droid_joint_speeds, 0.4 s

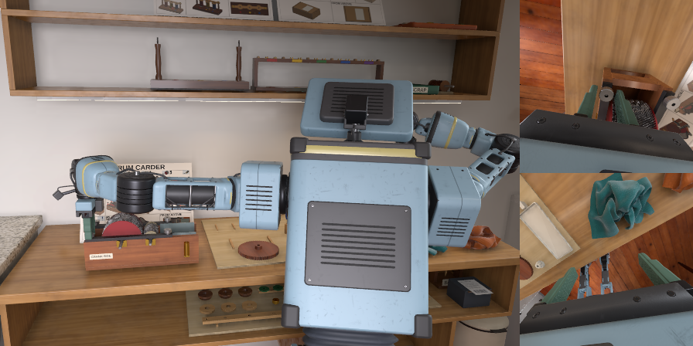R joints 138 49 -85 120 -64 102 -106, 381 -204 280, 0 0 -100, 0 -100 0, 110. L joints 105 118 -83 74 94 -90 -120, 126 796 128, 0 1 -100, 97 23 0, 32. Torso joints 434. Base. Camera -1116 146 654, 97 9 -24, 10 -99 2

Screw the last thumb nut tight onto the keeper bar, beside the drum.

[0.00, 0.00, 0.00, 0.00, 0.00, 0.00, 0.00, 0.00, 0.00, 0.00, 0.00, 0.00, 0.00, 0.00, 0.00, 0.91, 0.000, 0.000, 0.000, 0.000]
